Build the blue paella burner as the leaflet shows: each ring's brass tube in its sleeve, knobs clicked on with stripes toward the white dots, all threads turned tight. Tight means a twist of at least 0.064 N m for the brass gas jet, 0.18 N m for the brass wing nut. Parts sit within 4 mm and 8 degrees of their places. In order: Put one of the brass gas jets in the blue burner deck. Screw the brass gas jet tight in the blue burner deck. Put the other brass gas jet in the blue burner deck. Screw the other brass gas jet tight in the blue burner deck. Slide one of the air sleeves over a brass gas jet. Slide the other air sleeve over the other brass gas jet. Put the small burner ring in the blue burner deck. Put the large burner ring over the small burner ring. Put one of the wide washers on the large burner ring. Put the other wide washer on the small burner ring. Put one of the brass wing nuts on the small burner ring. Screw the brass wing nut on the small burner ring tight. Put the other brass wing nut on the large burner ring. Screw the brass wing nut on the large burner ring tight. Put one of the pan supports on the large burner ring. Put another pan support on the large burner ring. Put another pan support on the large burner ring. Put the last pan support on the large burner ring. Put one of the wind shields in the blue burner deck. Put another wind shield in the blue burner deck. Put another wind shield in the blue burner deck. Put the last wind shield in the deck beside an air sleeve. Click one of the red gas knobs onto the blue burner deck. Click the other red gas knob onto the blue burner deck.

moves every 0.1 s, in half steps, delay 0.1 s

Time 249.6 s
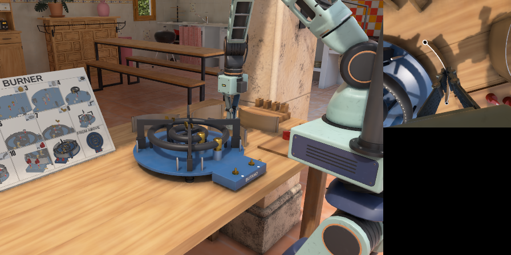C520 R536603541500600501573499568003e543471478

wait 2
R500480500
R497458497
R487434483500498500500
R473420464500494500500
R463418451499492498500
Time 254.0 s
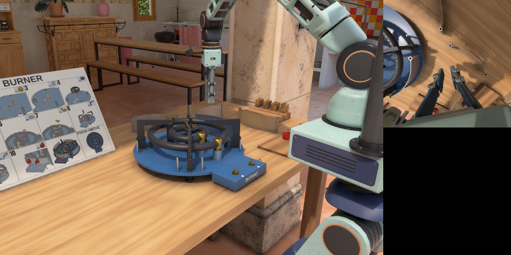C520 R517584566501600500480500598021e546476492

R482528597501432502500
R487544564503450503500
R492544529503472503500
R494532508502490501500
R496516501
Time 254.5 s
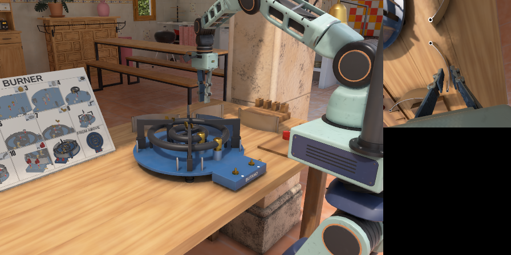C520 R513592588501600500432501573021e547496512

hold
hold
hold
R499522498
R501544498
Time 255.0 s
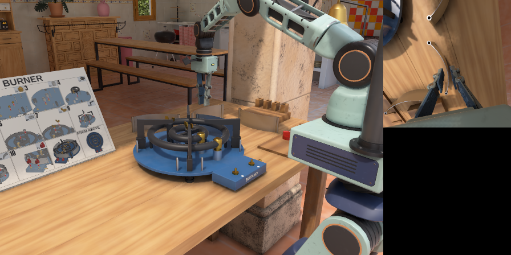C520 R512594588501600501432500573021e547497512

R502548499
R500536500500500500479
R500520500
hold
hold
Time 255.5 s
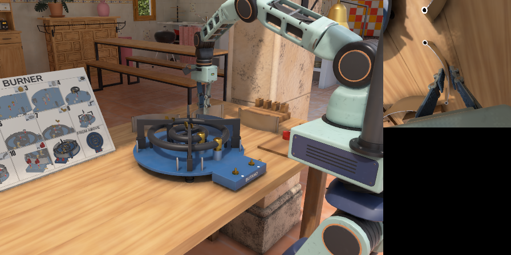C520 R512603588501600501432500573013e546500513

hold
hold
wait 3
R499474498
R496446495
R480420475500498500500
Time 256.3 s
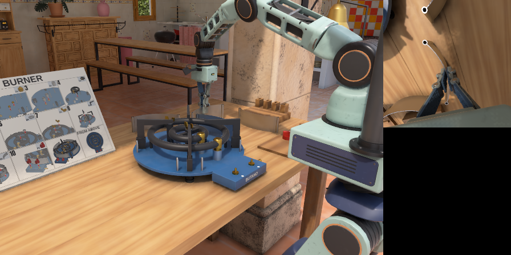C520 R512602588501600501432500573003e546499512

R462410449
R443422421500498500500
R429442400
R422466391498496499500
R417478389498496499500
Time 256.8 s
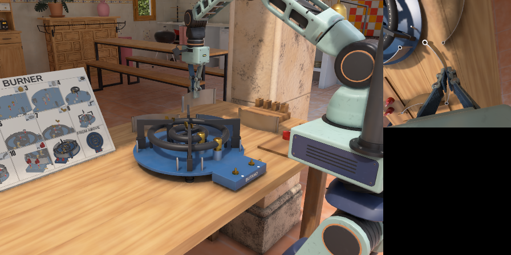C520 R501582571500600502431499572003e544484499

R419488388
R419492386500496500500
R419496386
R419498388498496501500e470502440
R433504407
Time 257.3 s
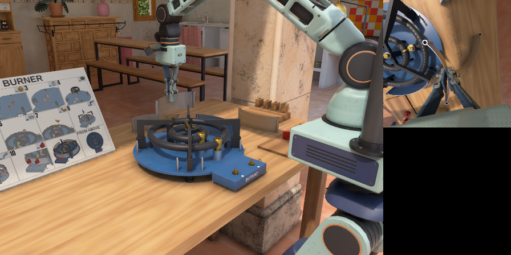C520 R477578537500600502428499570003e535479477

R451510431
R473516464
R490520486
R499514498
hold
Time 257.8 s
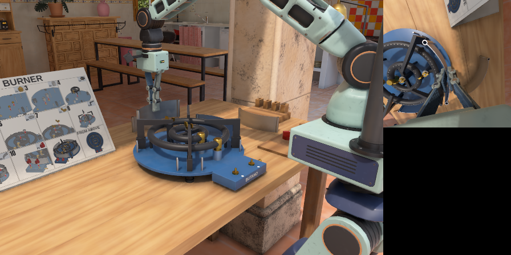C520 R468582524500600501427499569003e532481472

hold
hold
R501506502
R501512502
R501516502
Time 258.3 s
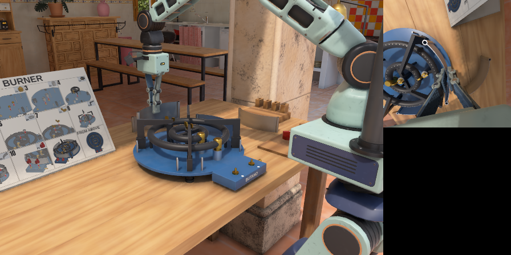C520 R468583525500600501427499569003e532481473

R500516500
R502510499
hold
hold
hold
R500520500
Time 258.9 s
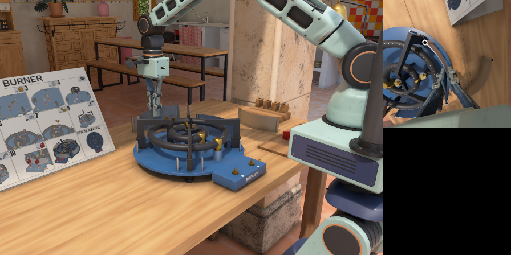C520 R468586525500600501427499569003e531482473

R500538500
R500542500
R500532500500500500512
R500518500
hold
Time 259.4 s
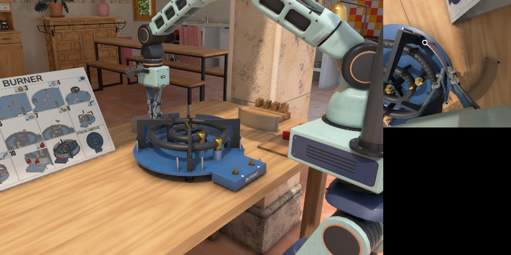C520 R468594525500600501427500569003e529486474

R500500500
hold
hold
hold
R500478500
R502456501500498500503
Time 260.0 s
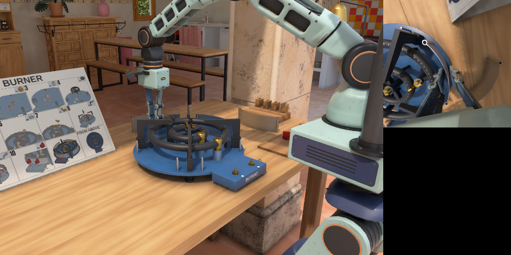C520 R468595525500600501427500569018e529486474

R514434504500490500500
R531428512500480500500
R564436527500468500500
R597454540499458498500
R612472547499452498500
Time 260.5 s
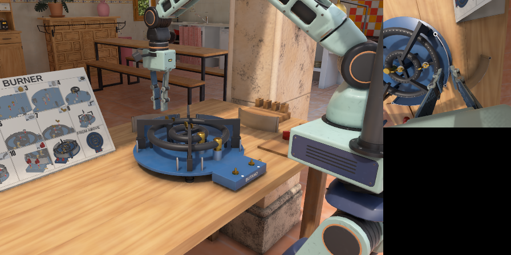C520 R478578529500600501416499554021e541472475

R617484549499448498500
R617494549500446500500
R619498551500444500500
R618500549499444498500
R617500549499444498500
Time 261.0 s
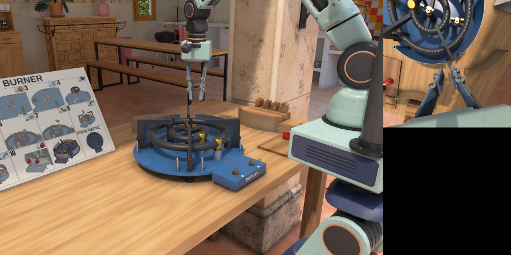C520 R507575542499600501401499512021e556463481

R617500549499444498500
R618502549499444498500
R617508549499444498500
R617518549499446498500
R610532547500450500500
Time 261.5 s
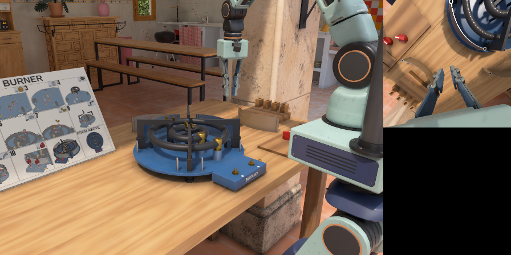C520 R542576557500600501410501456021e573458490

R600548542500454500500
R573562529500460500500
R538566516502470499500
R517554508501484498500
R505534503501494498500
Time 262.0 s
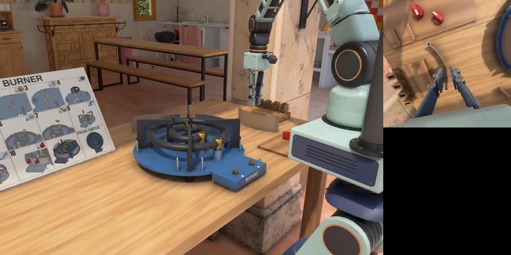C520 R562589565500600501430500428021e579462500

R500514500
R499504498
hold
hold
R500522500
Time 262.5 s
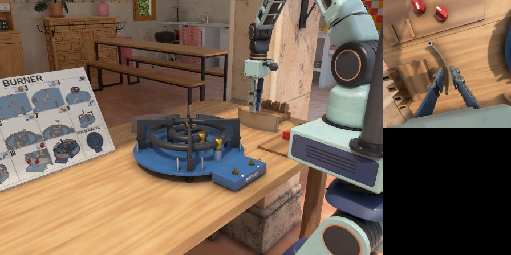C520 R562594566501600501432501426021e578464502

R500542500
R499546502
R499536502501500502479
R500520500
R502506499500500500500
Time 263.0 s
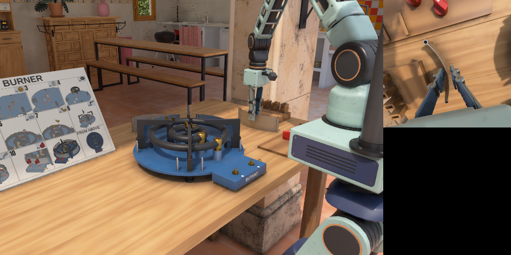C520 R562604566500600501432501426012e576469507

hold
hold
hold
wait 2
R500476500
R498448499
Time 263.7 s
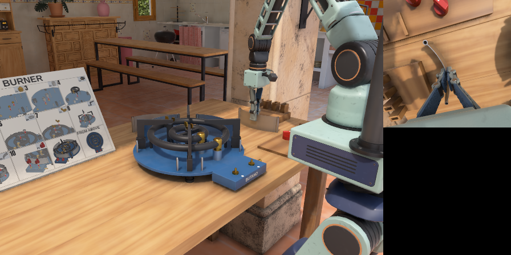C520 R562602566501600501432501426003e577468506

R494414495
R491390490
R479376477
R467380464
R449396446
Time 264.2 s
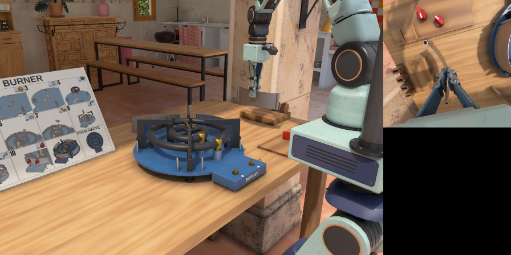C520 R559576562500600502432501426003e580458494

R434412430
R420438417
R413460411
R408482406
R407494404
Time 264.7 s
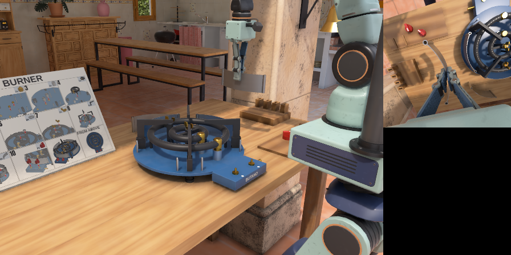C520 R539558541500600502432501427003e582450476

R407498404
R405500403
R405500403
R405500403499502502500
R407500404
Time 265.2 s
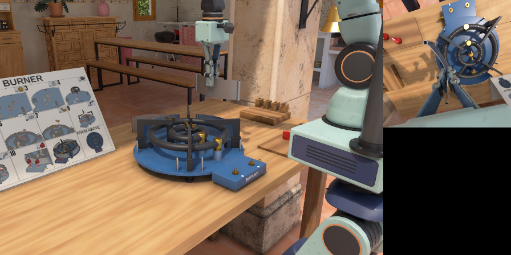C520 R510558512500600501432501427003e576449467

R409500404
R407500404
R407504404
R408512406e439522483
R408524406
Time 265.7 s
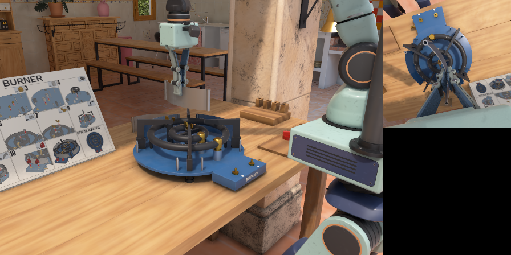C520 R486559485500600501431501427003e563453464

R414546413
R428568425
R450580450
R473580472
R491560492
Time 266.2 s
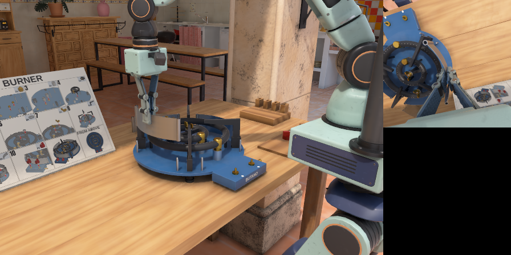C520 R469575468500600501432501427003e548462460

R500536500
R501516502
R501504502
hold
hold
R500506500
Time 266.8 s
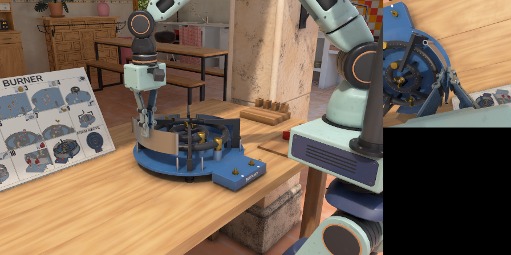C520 R469582468499600501432500427003e544465461

R500514500
R502518499501500498500
R501516502
R500508500
hold
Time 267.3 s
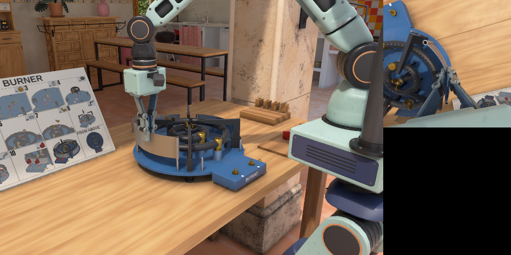C520 R469586468500600501432501427003e542467461

hold
hold
R500520500
R500538500
R501542502
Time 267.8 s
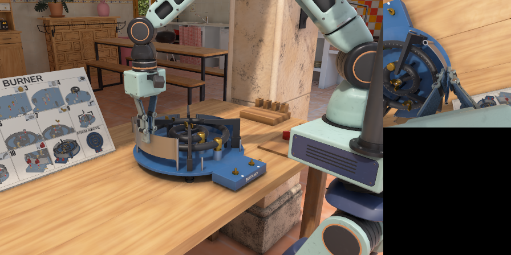C520 R469589468500600501432501427003e540469461

R500532500501500502512
R500518500
hold
R500500500
hold
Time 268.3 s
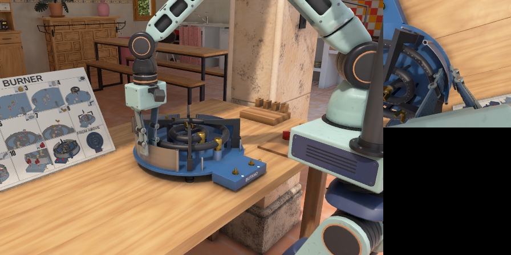C520 R469595468499600502432501427018e538470461

hold
R500478500
R501452502500504500500
R500426513497516497503
R500416529494532495500
R498434565492548494500
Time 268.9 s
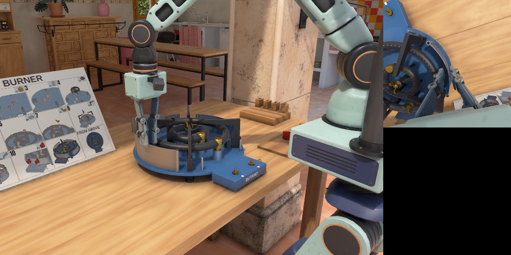C520 R469585469500600501428501431019e542467461

R498460599490560495500
R496486622488568493500
R498496630486574496500
R497502632485576498500
R496502630485578500500
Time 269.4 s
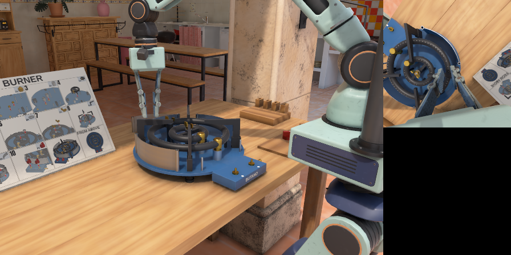C520 R468575498501599488401500488021e541472476

R496502630486580502500
R496500628487580506500
R495500631488580508500
R495500633488580510500
R495502631491578511500
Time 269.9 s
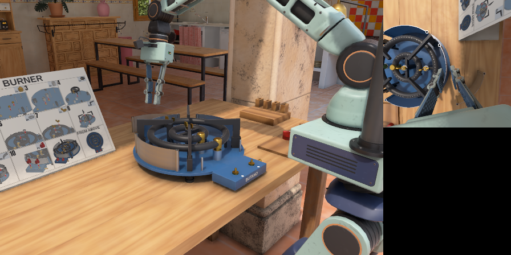C520 R467575534485597479419500559021e541484495

R495506626493574512500
R495528612496566514500
R496554593498560513500
R497572555499550511500
R498574528500540508500
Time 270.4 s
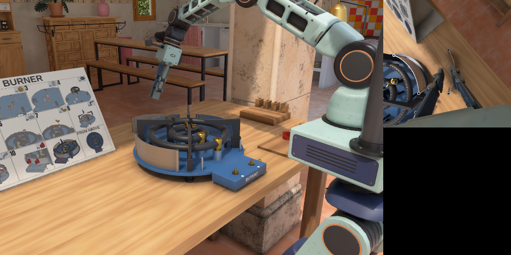C520 R465581562465593487465500594021e543492505

R498558509503524503500
R498536501
R499516496502502501500
R499506498
hold
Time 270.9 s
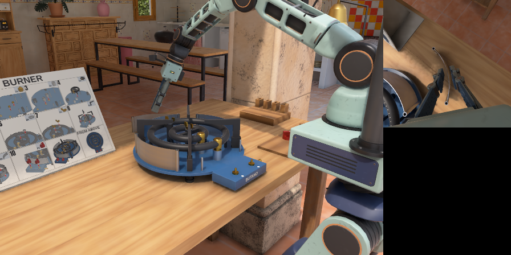C520 R465594565460591495485498599021e542494506

hold
R499522498
R499542498
R502548499
R500536500500498500500
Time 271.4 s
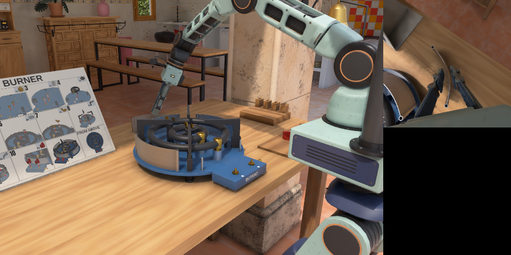C520 R465600565460592495485498599021e541497507

R500520500
R500508500500500500479
hold
hold
hold
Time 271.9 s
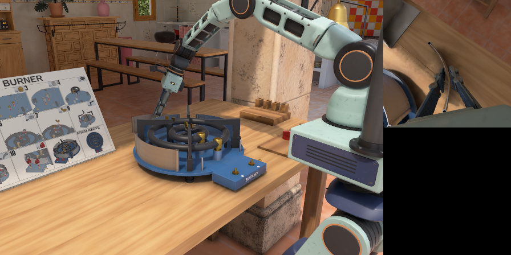C520 R465604565460591495484498599004e541499508

hold
hold
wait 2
R500480500
R500458500
R500430500
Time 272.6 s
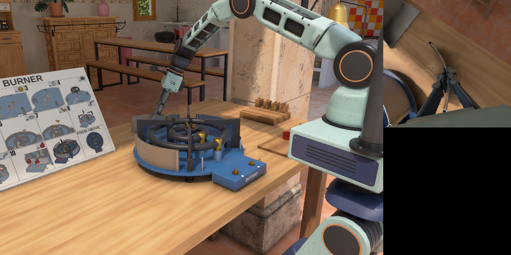C520 R465601565460591495484498599003e542496507

R500416500
R500426500
R500448500
R500474500
hold
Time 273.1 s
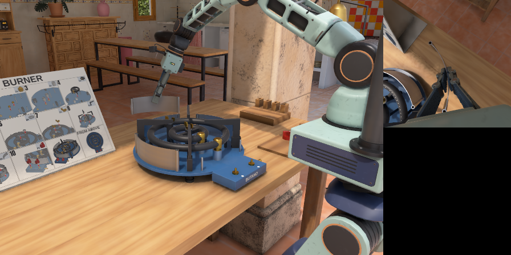C520 R465585565460592495484498599003e544489504

hold
hold
B497498500
B486493500
B472486500
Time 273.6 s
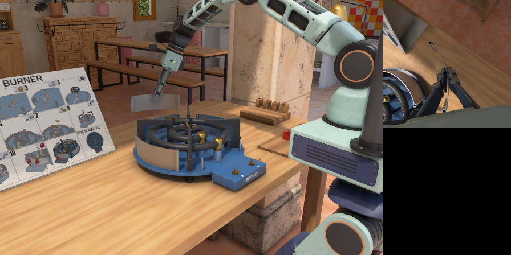C520 R467584564460592495484499599003e546489503

B460480500
B454476501
B453476501
B458479500
B469485500
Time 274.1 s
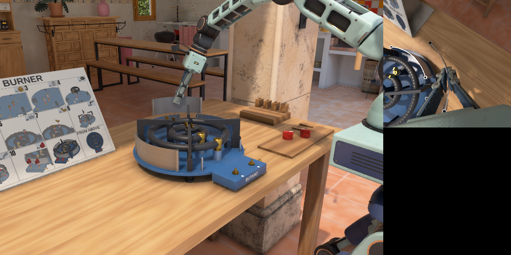C520 R491583553460591495484498599003e570489492

B485493500
hold
hold
hold
hold
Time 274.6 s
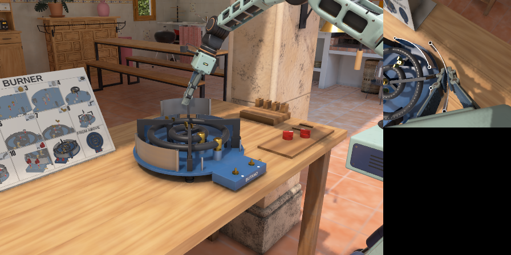C520 R495584552460592495484499599003e574489490

hold
R500496500500498500500
R501478498500484500500
R502454493500466500500
R509428481500440500500
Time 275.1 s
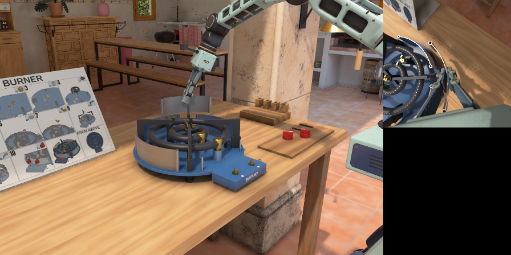C520 R495579551461592490472498596003e575490491

R516414462500416500500
R525430436500404500500
R533456413498400501500
R536480402498400499500
R538492401498398499500
